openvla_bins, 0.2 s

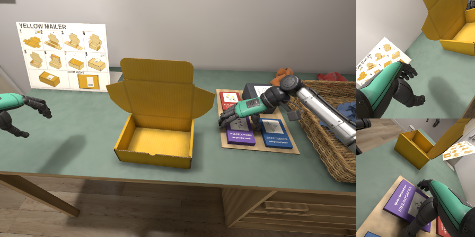R 234 38 616, -1 68 74, -99 -9 7, 96, tips 15 -21 118, 21 114 119, 4 115 121, -12 115 117, -28 112 96. L -424 15 476, 6 57 82, -44 75 -49, 60, tips 15 -9 124, 21 -84 125, 4 -84 125, -13 -85 121, -27 -87 109. Base. Head 0 41. Camera 1319, 0 -68 -73

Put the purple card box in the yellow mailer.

128 128 128 128 128 128 255 128 134 132 128 121 132 128 121 132 128 121 132 128 122 132 128 128 128 128 128 128 159 128 128 128 128 128 128 128 128 128 128 128 128 128 128 128 128 128 128 128 128
